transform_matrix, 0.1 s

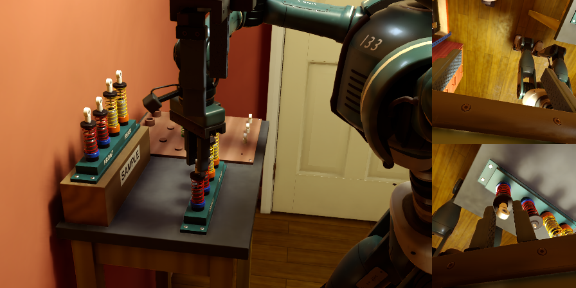R 403 44 123, -1 -1 -100, 76 -65 0, 24. L 316 366 388, 0 0 -100, 0 -100 0, 110. Base. Camera 218 835 547, 17 -89 -43, -98 -19 1
right matrix: 0.650 0.760 -0.007 0.403 0.760 -0.650 -0.006 0.044 -0.009 -0.001 -1.000 0.123; gripper: 0.024
left matrix: 1.000 0.001 0.001 0.316 0.001 -1.000 0.000 0.366 0.001 0.000 -1.000 0.388; gripper: 0.110
base: 0.000 0.000 0.000

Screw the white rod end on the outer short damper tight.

right matrix: 0.405 0.914 -0.009 0.403 0.914 -0.405 -0.012 0.044 -0.015 -0.004 -1.000 0.122; gripper: 0.000
